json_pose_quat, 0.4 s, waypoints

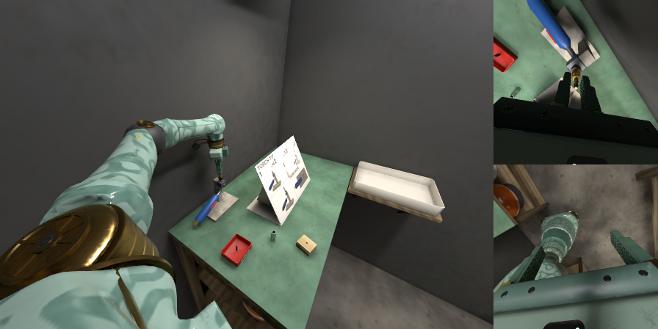R 314 -266 1237, 0 0 -100, 0 -100 0, 110. L 438 633 1074, 2 -2 -100, 65 76 0, 17. Base. Head 48 31. Camera 95 67 1503, 57 63 -52, 74 -67 0
{"right": {"position": [0.314, -0.266, 1.237], "rotation": [0.000, 1.000, 0.000, 0.000], "gripper": 0.110}, "left": {"position": [0.438, 0.633, 1.074], "rotation": [0.013, 0.344, 0.939, -0.006], "gripper": 0.017}, "base": [0.000, 0.000, 0.000], "head": [0.838, 0.548]}

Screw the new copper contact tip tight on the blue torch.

{"right": {"position": [0.314, -0.266, 1.236]}, "left": {"position": [0.438, 0.633, 1.075], "rotation": [0.012, 0.342, 0.940, -0.005], "gripper": 0.000}, "base": [0.000, 0.000, -0.001]}
